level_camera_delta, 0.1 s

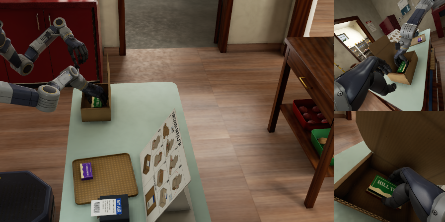R -320 1272 1742, 2 99 16, 99 -3 10, 47, tips 15 14 124, 21 77 125, 4 77 126, -12 77 121, -28 90 109. L -439 1141 1918, 23 89 -39, -66 44 61, 36, tips 15 -21 125, 21 -72 125, 4 -72 125, -13 -72 121, -28 -75 109. Base. Camera 2054, 2 60 80, 100 -4 0

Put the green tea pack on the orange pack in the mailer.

R500501500500500500503t500498500i500502500m500502500r500502500l500502499 L500500500500500500501t500501500i500500500m500500500l500500500 B500500500
